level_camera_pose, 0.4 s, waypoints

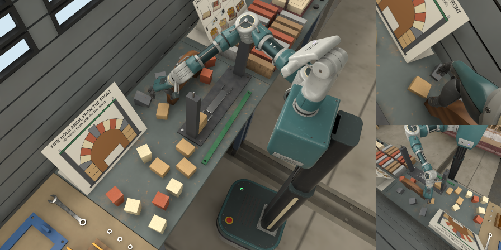R -114 1231 889, 2 100 8, -99 1 14, 71, tips 15 4 124, 23 89 126, 6 90 125, -10 40 66, -22 39 59. Base. Camera 1369, 0 86 51, 100 -1 0
R472808472502600508401501514071t500500500i500500500m500500500r500500500l500500500 B500500500

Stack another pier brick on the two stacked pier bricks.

R471835473502599514401500514071r500500499l500501500
